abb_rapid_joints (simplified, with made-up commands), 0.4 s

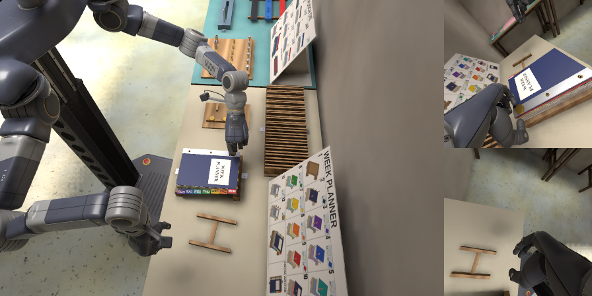R joints 73 74 -80 94 73 -102 127, 444 -365 186, 20 54 -82, -28 -77 -57, 29, tips 14 25 124, 23 68 126, 7 69 125, -10 40 66, -22 39 59. L joints 23 56 -69 71 74 -66 -39, 537 7 111, 0 0 -100, -27 96 0, 18, tips 17 -24 106, 17 -70 108, 6 -43 74, -10 -40 66, -22 -39 60. Torso joints 628. Base. Camera 694 -528 956, -19 52 -84, 96 28 -5
T_ROB_R: MoveAbsJ [73.2,73.8,-80.0,93.9,72.6,-101.8,127.5], v10, fine, tool0;
T_ROB_R: g_MoveTo 29.0;
T_ROB_R: Set_thumb [14.5,24.6,124.1];
T_ROB_R: Set_index [23.4,68.4,125.6];
T_ROB_R: Set_middle [6.6,68.9,125.4];
T_ROB_R: Set_ring [-9.8,40.0,66.2];
T_ROB_R: Set_little [-21.6,39.1,59.2];
T_ROB_L: MoveAbsJ [22.9,56.5,-69.1,71.0,73.5,-65.7,-38.7], v10, fine, tool0;
T_ROB_L: g_MoveTo 18.2;
T_ROB_L: Set_thumb [17.3,-23.6,106.4];
T_ROB_L: Set_index [16.8,-70.4,107.7];
T_ROB_L: Set_middle [5.8,-43.3,73.8];
T_ROB_L: Set_ring [-9.6,-39.9,65.7];
T_ROB_L: Set_little [-21.6,-39.0,59.6];
Set_torso [628.3];
Set_base [0.0,0.0,0.0];

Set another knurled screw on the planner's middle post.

T_ROB_R: MoveAbsJ [73.2,73.9,-80.0,93.8,72.6,-101.8,127.5], v10, fine, tool0;
T_ROB_R: g_MoveTo 28.7;
T_ROB_R: Set_thumb [14.6,24.6,124.2];
T_ROB_R: Set_ring [-9.9,40.0,65.6];
T_ROB_R: Set_little [-21.4,39.0,59.2];
T_ROB_L: MoveAbsJ [36.4,56.2,-70.1,75.4,83.8,-79.0,-60.8], v300, fine, tool0;
T_ROB_L: g_MoveTo 18.5;
T_ROB_L: Set_thumb [17.3,-23.5,106.4];
T_ROB_L: Set_index [16.6,-69.7,108.1];
T_ROB_L: Set_middle [5.8,-43.3,73.5];
T_ROB_L: Set_ring [-9.7,-39.9,65.8];
T_ROB_L: Set_little [-21.3,-39.1,59.1];
